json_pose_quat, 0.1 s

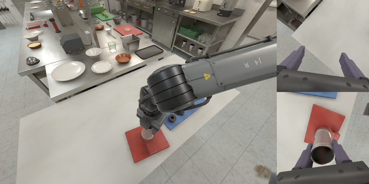R 370 -148 183, 0 1 -100, -89 -45 0, 50. L 487 413 318, 44 -32 -84, -77 -62 -17, 94. Base. Camera 230 -33 616, 59 -28 -76, -43 -91 0
{"right": {"position": [0.370, -0.148, 0.183], "rotation": [0.002, -0.851, 0.526, 0.002], "gripper": 0.050}, "left": {"position": [0.487, 0.413, 0.318], "rotation": [0.045, 0.855, -0.434, 0.279], "gripper": 0.094}, "base": [0.000, 0.000, 0.000]}

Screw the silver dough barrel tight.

{"right": {"position": [0.370, -0.149, 0.183], "rotation": [-0.002, -0.822, 0.569, 0.001], "gripper": 0.038}}
